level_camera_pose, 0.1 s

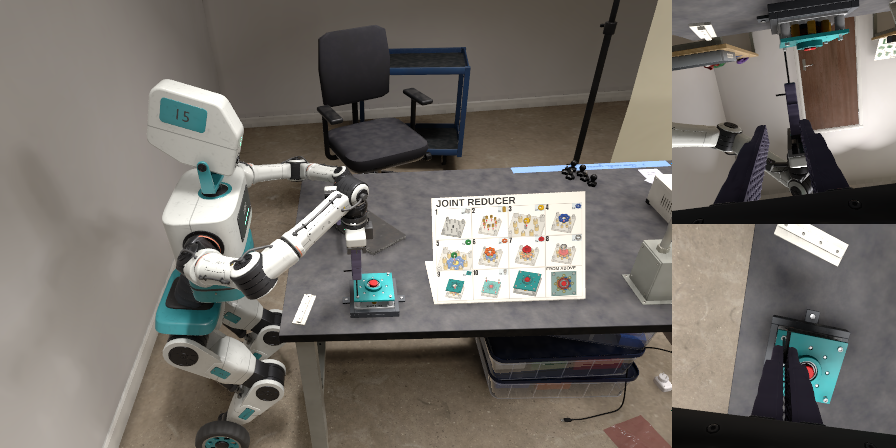R 4 847 970, 0 100 0, -4 0 100, 3. L -19 828 1199, 3 1 -100, 100 0 3, 36. Base. Camera 990, -3 57 82, 100 6 0
R501712492500600500496500600003 L495707550503501400600500503036 B500500500

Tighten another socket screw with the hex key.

R501712492500600500496500600000
